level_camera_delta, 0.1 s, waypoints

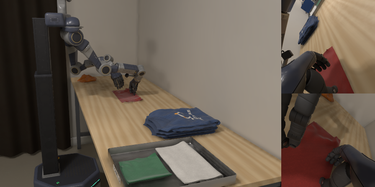R -52 557 1993, -1 100 1, -39 -1 92, 46, tips 15 17 124, 21 77 125, 4 78 125, -13 78 122, -27 80 109. L -176 494 1942, 23 97 9, -38 1 92, 54, tips 15 -12 124, 21 -81 125, 4 -81 125, -12 -82 122, -27 -84 109. Base. Camera 577, 1 27 96, 100 -2 0

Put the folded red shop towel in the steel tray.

R500503500t500500500i500500500m500500500r500500500l500500500 L501501501500500500499t500500500i500500500m500501500r500500500l500500500 B500500500
